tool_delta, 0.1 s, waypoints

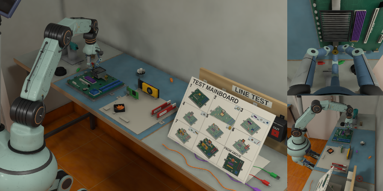R -297 1090 2012, 0 100 0, -97 0 -23, 14, tips 0 -14 147, 12 8 146, -14 8 146. Base. Camera 1148, 0 54 84, 100 0 0

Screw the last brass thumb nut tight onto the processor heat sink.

R500500501500500501486t500505498i495498498m506496497 B500500500
